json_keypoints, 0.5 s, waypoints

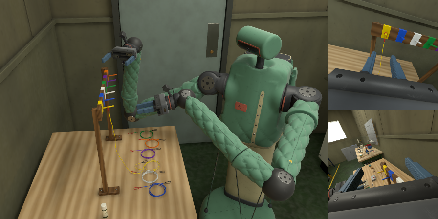R 502 -571 1371, 98 16 -7, 16 -99 0, 110. L 588 -389 1213, 57 -80 -18, -81 -58 0, 36. Camera 1506 249 1842, -76 -42 -49, -49 87 0
{"right": {"points": [383.7, -590.8, 1379.7, 491.1, -506.9, 1371.1, 512.5, -635.1, 1371.1]}, "left": {"points": [519.9, -292.3, 1234.0, 565.4, -404.9, 1212.8, 611.4, -372.2, 1212.8]}}

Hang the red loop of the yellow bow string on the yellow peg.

{"done": true}
